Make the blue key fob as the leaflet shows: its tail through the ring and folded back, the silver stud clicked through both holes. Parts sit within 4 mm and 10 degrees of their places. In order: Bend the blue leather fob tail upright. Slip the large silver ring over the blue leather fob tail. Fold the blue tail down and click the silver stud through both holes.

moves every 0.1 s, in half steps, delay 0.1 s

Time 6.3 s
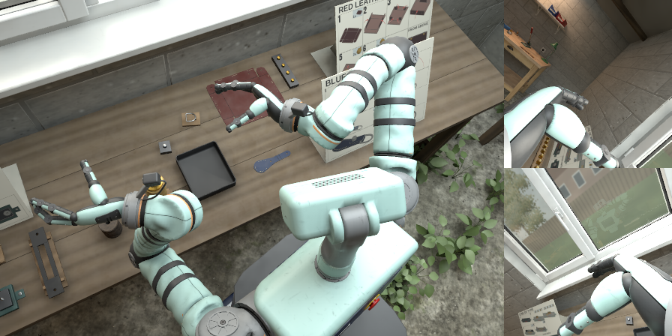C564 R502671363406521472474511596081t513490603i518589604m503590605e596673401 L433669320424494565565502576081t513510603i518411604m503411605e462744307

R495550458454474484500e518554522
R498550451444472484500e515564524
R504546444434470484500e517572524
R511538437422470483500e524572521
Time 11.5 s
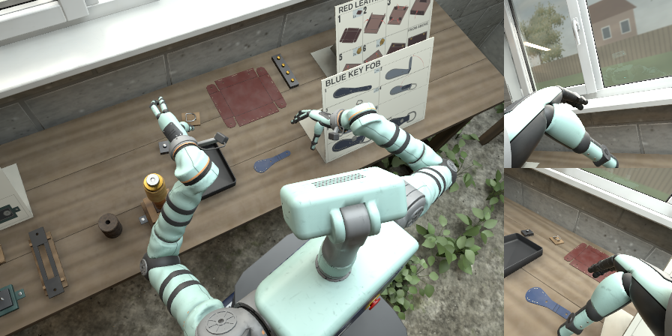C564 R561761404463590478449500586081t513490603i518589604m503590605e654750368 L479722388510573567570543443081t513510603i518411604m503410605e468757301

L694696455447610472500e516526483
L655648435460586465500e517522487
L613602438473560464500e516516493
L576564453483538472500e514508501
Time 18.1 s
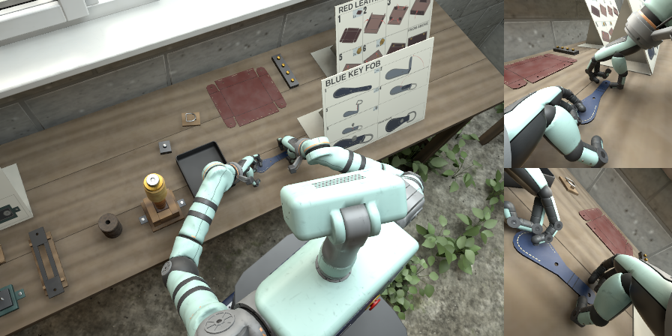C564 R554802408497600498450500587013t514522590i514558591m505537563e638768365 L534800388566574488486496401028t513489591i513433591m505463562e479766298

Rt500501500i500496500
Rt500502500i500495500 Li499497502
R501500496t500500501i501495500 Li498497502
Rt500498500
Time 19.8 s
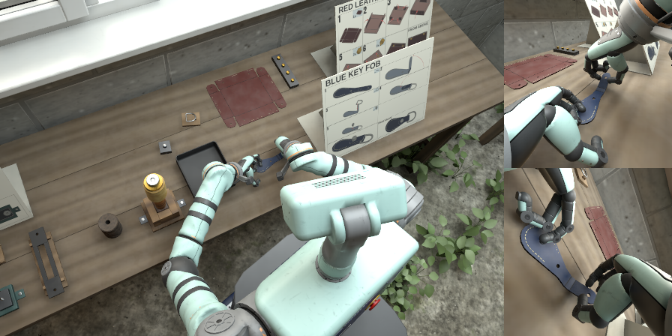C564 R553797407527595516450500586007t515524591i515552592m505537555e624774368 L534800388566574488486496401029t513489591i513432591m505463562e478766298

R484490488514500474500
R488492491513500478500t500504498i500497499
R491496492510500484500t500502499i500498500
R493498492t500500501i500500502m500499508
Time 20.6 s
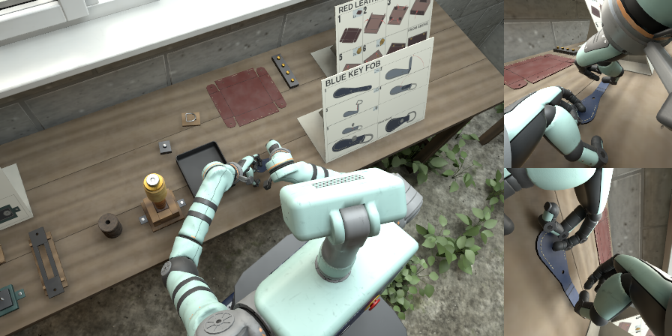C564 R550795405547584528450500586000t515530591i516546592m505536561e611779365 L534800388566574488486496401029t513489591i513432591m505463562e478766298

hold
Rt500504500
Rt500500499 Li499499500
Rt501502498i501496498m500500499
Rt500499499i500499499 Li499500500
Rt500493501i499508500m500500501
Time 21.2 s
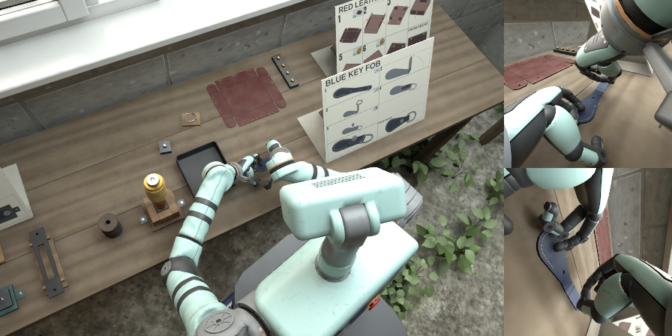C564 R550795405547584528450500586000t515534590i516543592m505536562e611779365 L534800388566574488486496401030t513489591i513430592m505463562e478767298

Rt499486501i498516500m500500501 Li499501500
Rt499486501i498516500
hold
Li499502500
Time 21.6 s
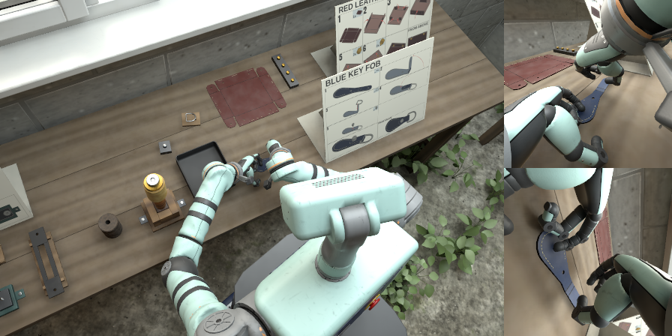C564 R550795405547584528450500586014t514521591i514558592m505536562e611779365 L534800388566574488486496401030t513489591i513430592m505463562e478767298

hold
Rt500499499i500501500
R500498498497500505500 Li500502500
R504500499493500515500 L499500496
R508502502489500522500
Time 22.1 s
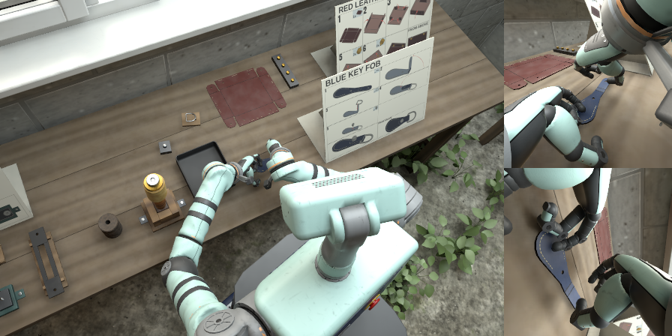C564 R550795405545585527450500586018t513518590i514561592m505536562e612779365 L534800388566574488486496401029t513489591i513432592m505463562e478767298

R511502504484500527500 Li499500500
R511502504481500531500 L499500496
R511502504483500531500e561466519 L499502496498500500500
R511502504483500531500
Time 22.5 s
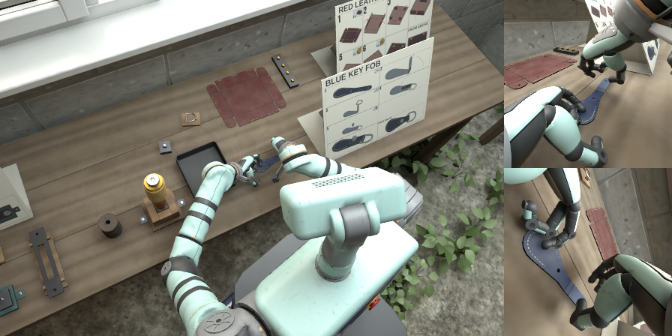C564 R551796406527595516450500587018t513518590i514561592m505536562e621776366 L534800388566574488486496401028t513489591i513433591m505463562e478767298

R511502504483500533500 Li499499501
R511506504484500529500
R510510502484500525500 L499504494498500502500i499498501
R506514501490500516500
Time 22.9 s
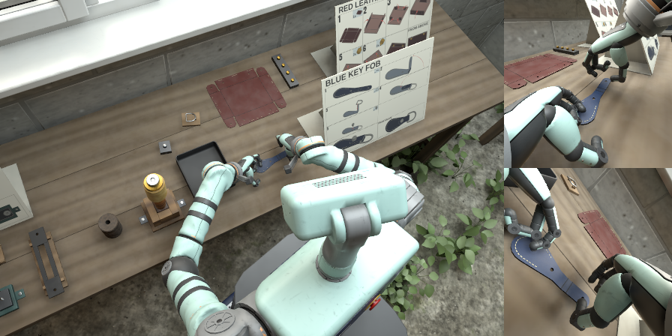C564 R553797408504600503450500587018t513518590i514561592m505536562e633770367 L534800388566574487486496401028t513489591i513433591m505463562e479766298

R502516498
R501514496500500502500 L499504496
hold
L499504496i498498502
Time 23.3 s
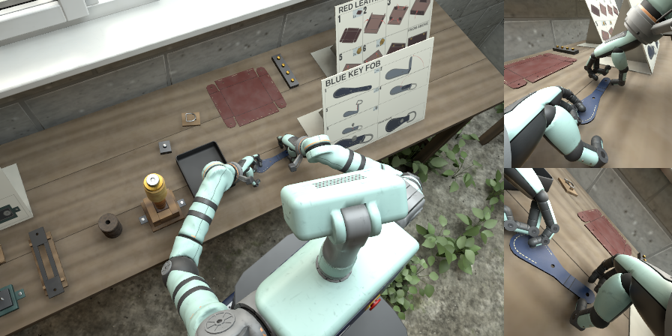C564 R554801408497600498450500587018t513518590i514561592m505536562e637769364 L534800388566574487486495401028t513489591i514433591m505463562e479766298

R498498498
hold
Li498497502
Rt501504500i501496500
Rt501505500i501495500 Li497497502
Ri501495500 Li497496502
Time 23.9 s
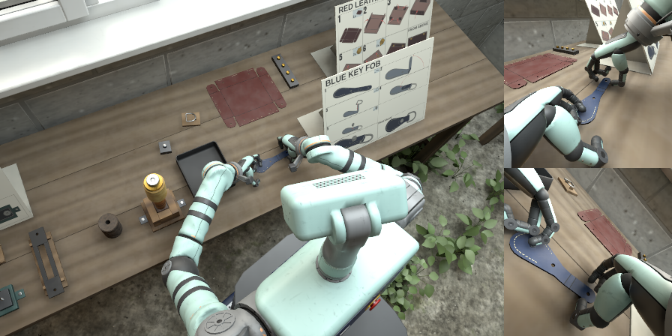C564 R554801408497600498450500587016t514519590i514559592m505536562e637769364 L534800388566574487486495401028t513489591i514433591m505463562e479766298

Ri500495500
Ri500495500
Rt500502500i500495500
Rt500497500i501495500
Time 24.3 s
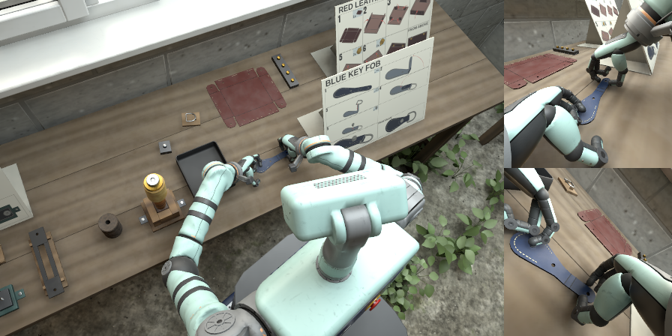C564 R554801408497600498450500587009t514523590i515553592m505536562e637769364 L534800388566574487486496401028t513489591i513433591m505463562e478766298

Ri501495500 Li497496502
Rt500501500i500499499
Rt500505499i500497498m500500498 Li497495502
Rm500500497
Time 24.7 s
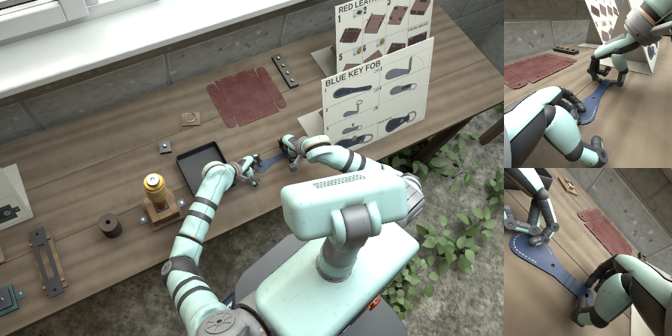C564 R554801408497600498450500587009t514522590i515550592m505536562e637769364 L534800388566574487486496401028t513489591i513433591m505463562e478766298

Rt501505498i501496498
R498498498502500498500m500500497
R497494497506500491500m500500497
R495490497508498483500 Li497495502
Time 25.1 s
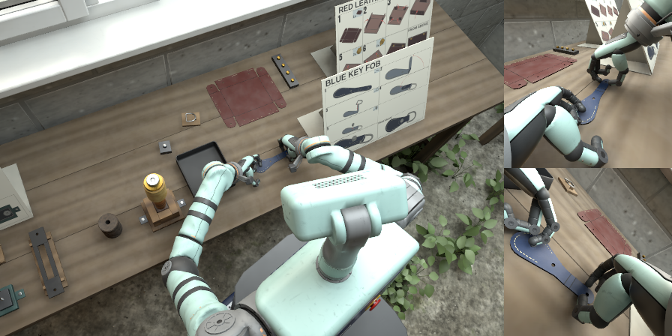C564 R554800408498600499450499587007t514524591i515551592m505537559e637769364 L534800388566574487486496401029t513489591i513433591m505463562e478766298

R491488496511498478500
R489486494516500475500m500500498 Li497494502
R488486491516500471500
R488488491516500471500
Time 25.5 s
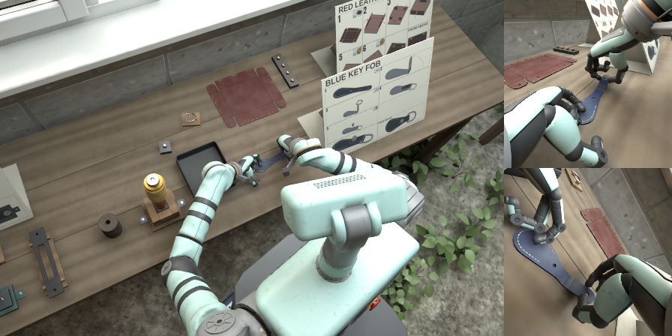C564 R553798408515598509449499586007t515524591i515551592m505537556e630771367 L534800388565574487486496401029t513489591i513433591m505463562e478766298

R486490491516500471500t500503499m500501498
R484490488515500470500e448512513
R484492488515500470500
R486496491516500473500
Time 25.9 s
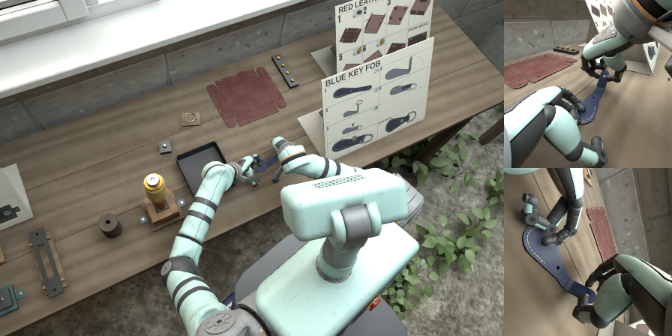C564 R551795407536591521450500586008t514524591i515551592m505537554e619776367 L533800388566574487486496401029t513489591i513432591m505463562e478766298

R488498491513500478500
R491498492507500485500 Li497494501
R495498495504500493500
hold
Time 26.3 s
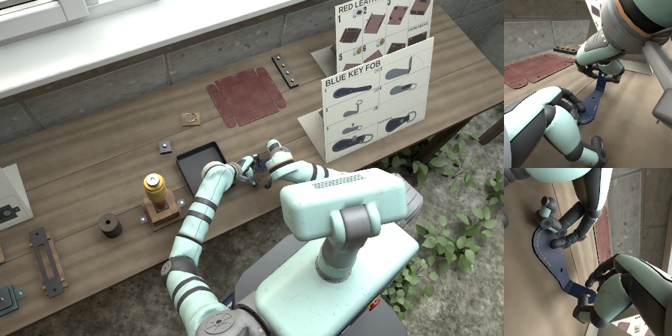C564 R550794406548583528450500586008t514524591i515551592m505538554e611779365 L533800388566574487486496401029t513489591i513432591m505463562e478766298

hold
Ri500496498 Li497494502
Rt500501499i500498499
Rt500499500i500501500
hold
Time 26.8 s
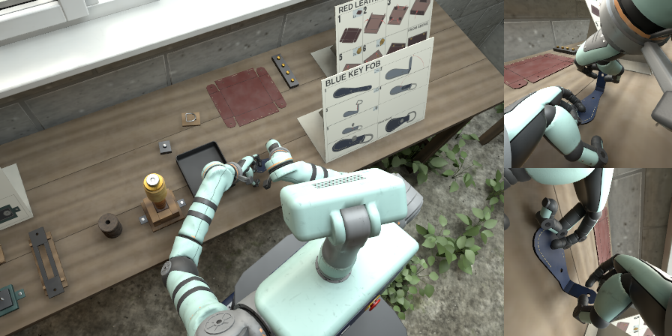C564 R550794406548583528450500586008t514524591i515551592m505538554e611779365 L534800388566574487486496401029t513489591i513432591m505463562e478766298

Rt500498500i500502500
Rt500494501i499508500m500499503
Rt500494500i499509500m500499506
Rt500496499m500499506
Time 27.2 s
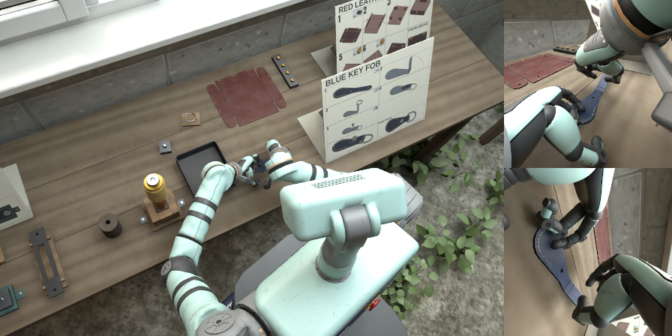C564 R550794406548583528450500586011t514522591i515554592m505537554e611779365 L534800388566574487486496401029t513489591i513432591m505463562e478766298

Rt500499499m500500505
Ri500501499m500500503 Li497494503
Rm500500502
R502498498497502505500
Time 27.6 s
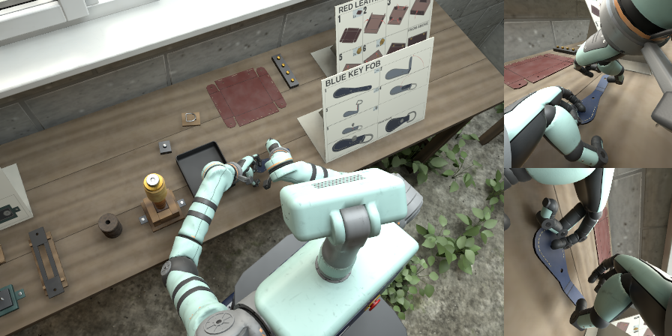C564 R550794406548583528450500586018t514518590i514561592m505536561e611779365 L533800388566574487486496401029t513489591i513432591m505463562e478766298

R506498501493502513500
R509498504490504518500 Li497494502
R511498504487508524500
R513498505485508530500e542482515
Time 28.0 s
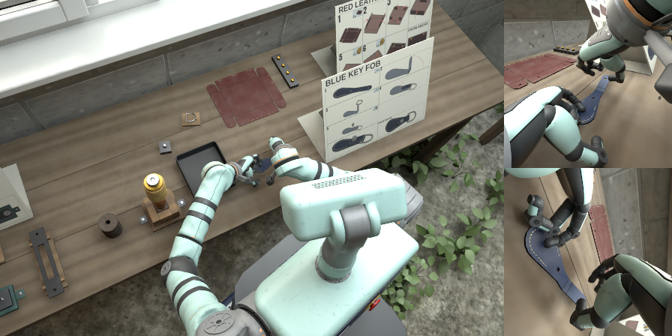C564 R551794406539589522452500588018t513518590i514561591m505536562e614778365 L533800388566574487486496401029t513489591i513432592m505463562e478766298

R515498507485508530500e548478516
R515498507485506530500
R515496505485506530500
R515498505487508530500
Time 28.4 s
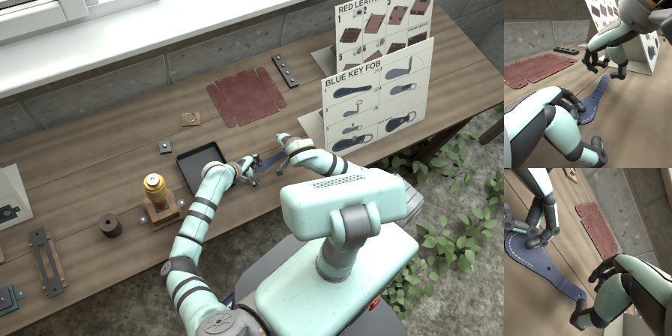C564 R554795408518598509457500590018t514518590i514561591m505536562e623775365 L533800388566574487486496401029t513489591i513432592m505463562e478766298

R513500505487508530500
R513502505487508530500 Li497494501
R515504505487508530500
R515506505489508530500
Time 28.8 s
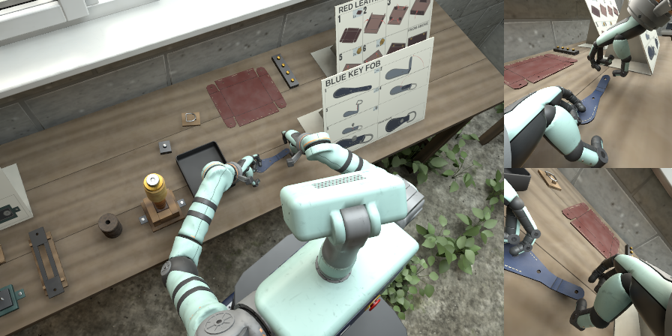C564 R556795409496600498463500593018t514518590i514561591m505536562e632773362 L533800388566574487486496401029t513489591i513432591m505463562e478766298

R513506505489508530500
R513506505489508530500
R513506507491506531500
R511506504494506527500
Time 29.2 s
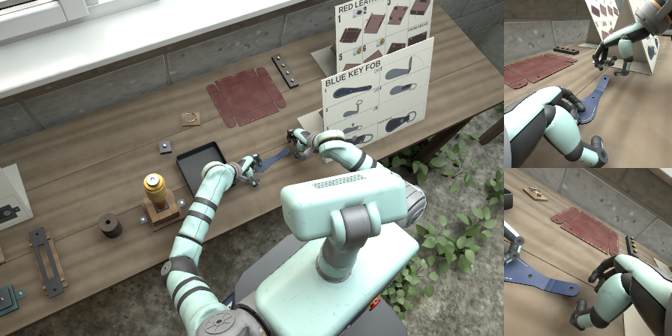C564 R559796411472596490468501595018t514518590i514561591m505536562e640771356 L533800388566574487486496401029t513489591i513432591m505463562e478766298

R508504502496506520500
R504502499497502512500 Li497495502
hold
R498500498
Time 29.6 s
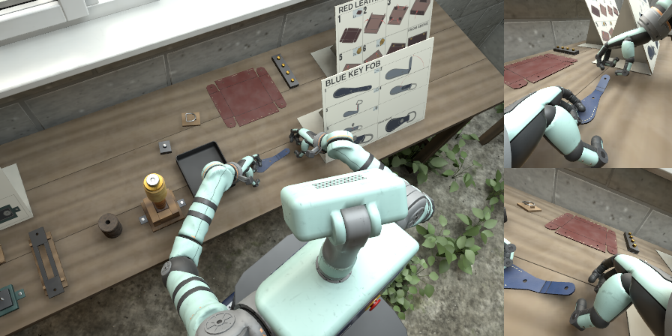C564 R560797412460591488471500596018t514518590i514561591m505536562e644770350 L533800388566574487486496401029t513489591i513432591m505463562e478766298

hold
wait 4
R498500500
hold
hold
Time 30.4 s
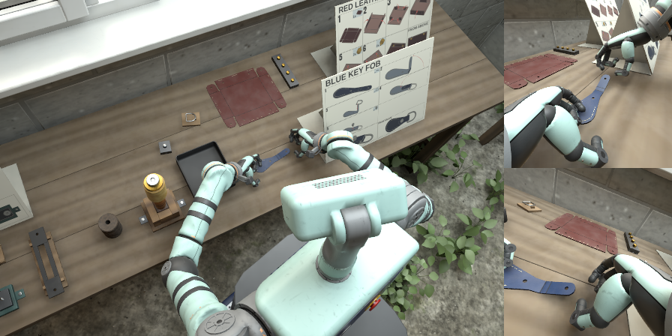C564 R560797412460591488471500596018t514518590i514561591m505536562e644770350 L533800388566574487486496401029t513489591i513432591m505463562e478766298

Rt501501500i500499500
Rt501505500i500495500
hold
Ri500495500
Rt500502500i501495500
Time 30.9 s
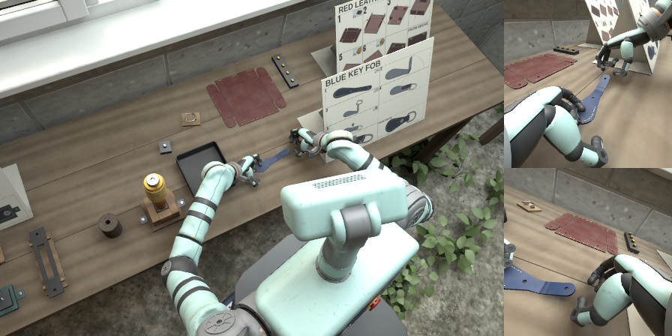C564 R560797412460591488471500596012t514522590i514557591m505536562e644770351 L533800388566574487486496401029t513489591i513432591m505463562e478766298

Ri501495500
Rt500502500i501495500 Li498496502
Rt500503500i500495500
Rt500503500i500496500
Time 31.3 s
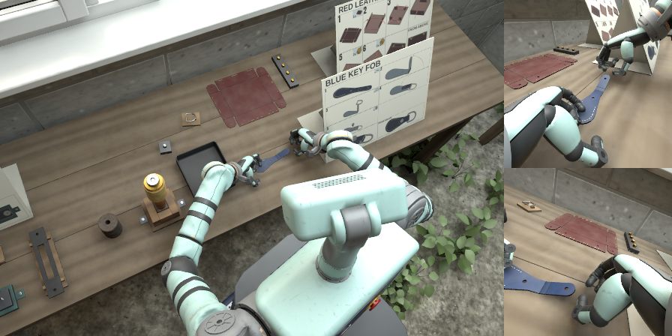C564 R560797412460591488471500596007t514524591i515551591m505536562e644770351 L533800388566574487486496401029t513489591i513432591m505463562e478766298

Rt500503500i500495500
Rt500503500i500495500
Rt500503500i500495500
Rt500504500i501495500
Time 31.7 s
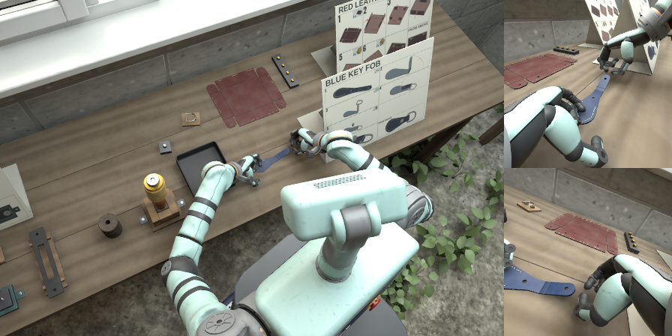C564 R560797412460591488471500596001t515527591i516546592m505536562e644770351 L533800388566574487486496401029t513489591i513432591m505463562e478766298

Rt500504500
Rt500504500
R497508495t500505500
R493520492t500505500
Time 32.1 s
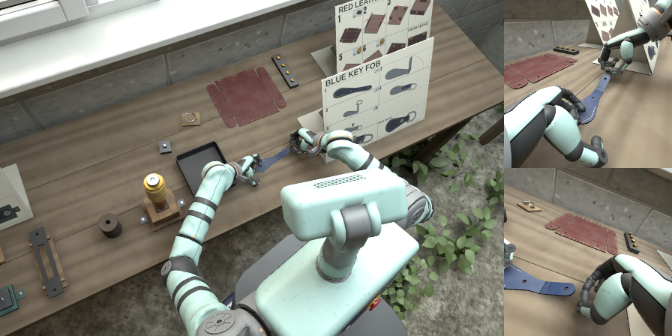C564 R560797412460591488471500596000t515531591i516542592m505536562e644770351 L533800388566574487486496401029t513489591i513432591m505463562e478766298

R486520489498500500500t500505499
R479512485t500502498i500498498
R475502482500500502500i500497498m500500498 Li498496503
R473494482t501502498m500500497
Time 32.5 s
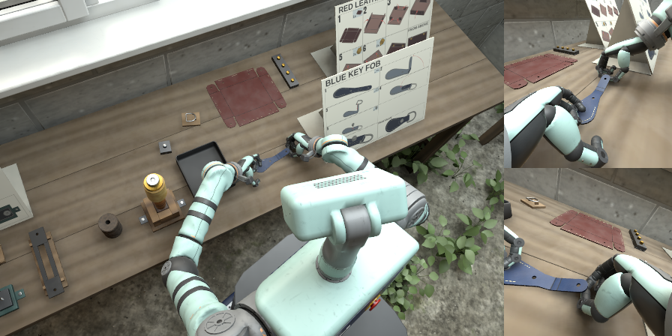C564 R556801410460591487471501596000t514534591i516543592m505536562e641773349 L533800388566574487486496401029t513489591i513432591m505463562e478766298

R473486484499498504500
R477480485499498506500m500500498
R477480485499500506500m500500498
R475482484 Li497495502
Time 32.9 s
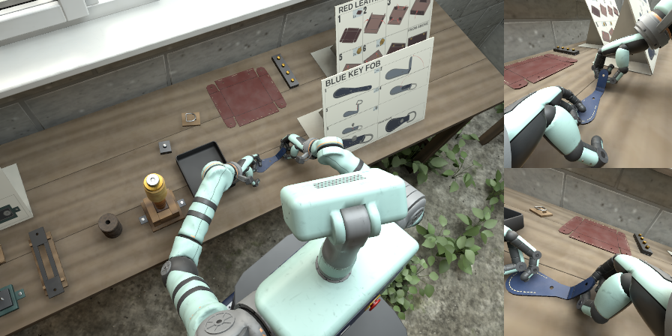C564 R551798407457589487470500596000t514533590i516542591m505536559e638775349 L533800388566574487486496401029t513489591i513432592m505463562e478766298

R473486482499500504500
R473492482497500505500t501502499
R473500482497500505500
R475510482499500504500i501498499 Li498495501
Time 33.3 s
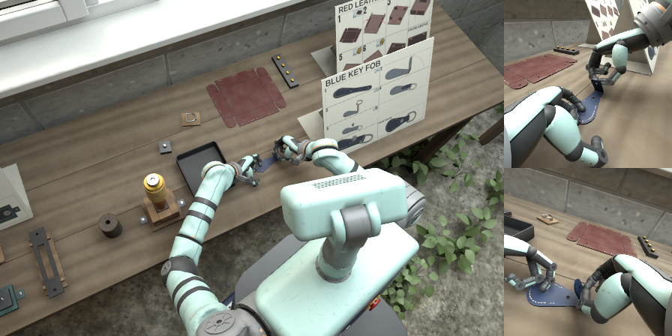C564 R545795403454587485471501596000t514533590i516542591m506536558e634777349 L533800388566574488486496401029t513489591i513432592m505463562e478766298

R479516485
R484520488t500501499
R490516492
Ri500499499
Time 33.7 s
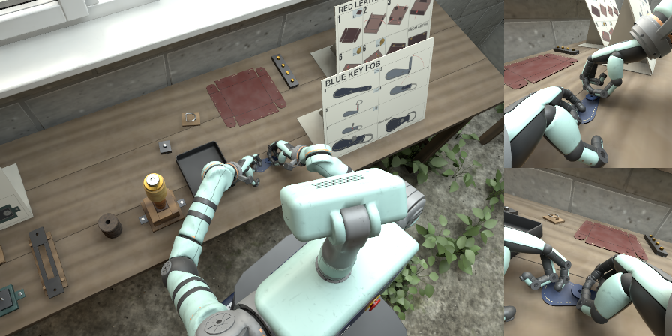C564 R541799401453587485471501596000t515533590i517542592m505536558e631779346 L533800388566574487486496401029t513489591i513432591m505463562e478766298

hold
hold
hold
R507484504498500510500
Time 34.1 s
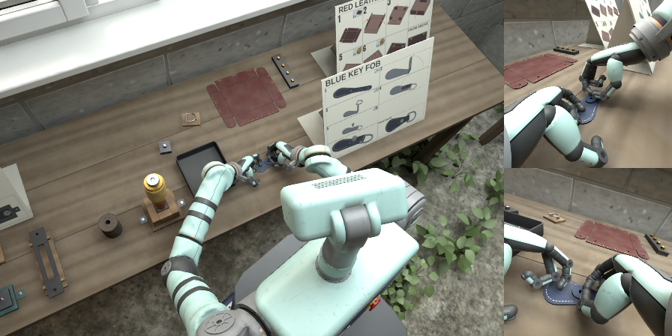C564 R541799400452587485471500596000t514533590i517542591m505536558e630780346 L533800388566574487486496401029t513489591i513432591m505463562e478766298

R519472508494498519500i500498499
R532474513492498527500
R539482519491500533500
R535494518492500529500
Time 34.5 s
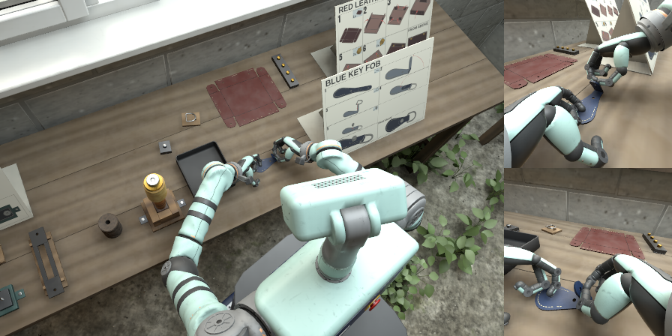C564 R545794403440577480470500595000t514533590i517542591m505536558e637776346 L533800388566574487486496401029t513489591i513432591m505463562e478766298

R528504512493500521500
R515504505 Li498496502
R504500501499500504500 L501504496
L504494499498496500500
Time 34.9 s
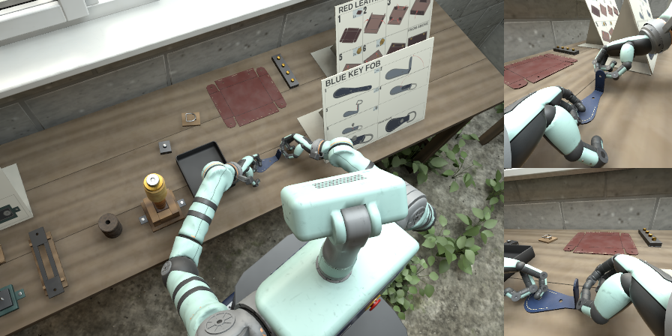C564 R550794406430568477470500595000t514533590i517542591m505536558e645772345 L533800388566574487486496401029t513489591i513432591m505463562e478766298

L510486502498488498500
L525488509499478496500i498498501
L540492513499470494500i500503499
L546496514499466494500i501504498
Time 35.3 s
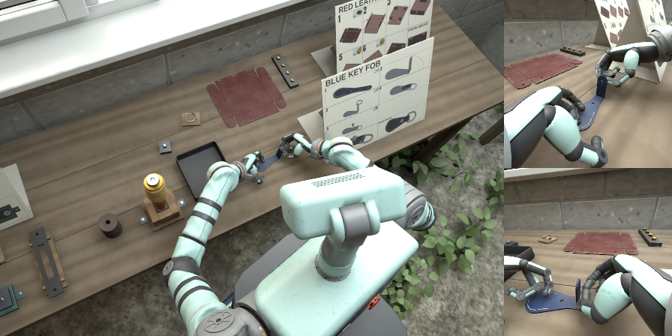C564 R550794406430567477470501595000t514533590i517542591m505536558e645771345 L537798391568573495498495400031t513489591i512428593m505463562e480767298

L546498516501466494500
R499500496 L538502512503474495500e544504515
L527506508503486497500e522490523
L516510503500494498500e511484525
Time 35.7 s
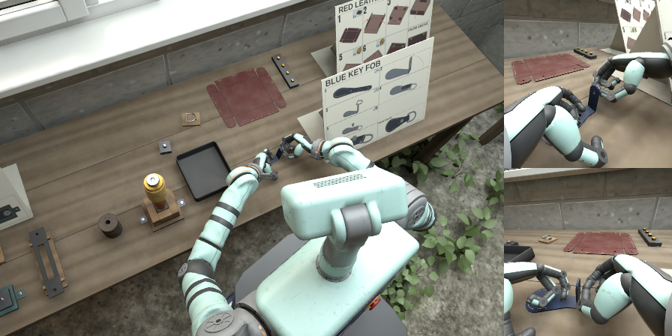C564 R550794406430567477470500595000t514533590i517542591m505536558e645771344 L546799395571570510519495402029t513489591i513432591m505463562e488771297

L506514499500498500500e506484522
L501508496e504488519
hold
hold
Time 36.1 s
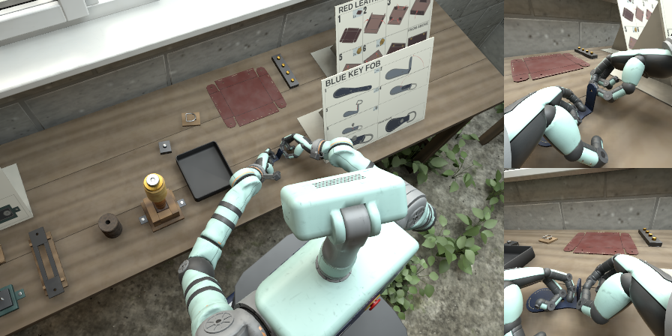C564 R550794406430567477470500595000t514533590i517542591m505536558e645771344 L548800396571569512521496402029t513489591i514432590m505463562e488770299

Li498500501
L501502496i498499502
L502498498
L502494498e500478527
L504500499e497476526
R497498495 L502506498e501480523
